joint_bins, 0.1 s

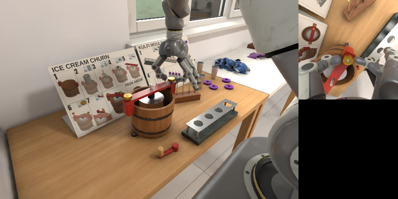R joints 1 34 -38 101 8 62 89, 536 -271 188, 0 0 -100, -90 -43 0, 37, tips 0 -32 157, 30 109 169, 0 28 160, -30 110 169. Torso joints 752. Camera 102 248 503, 63 -57 -52, -67 -74 -1

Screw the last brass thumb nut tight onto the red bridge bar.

135 125 138 128 121 126 92 62 128 128 128 128 130 127 128 128 128 128 130 127 128
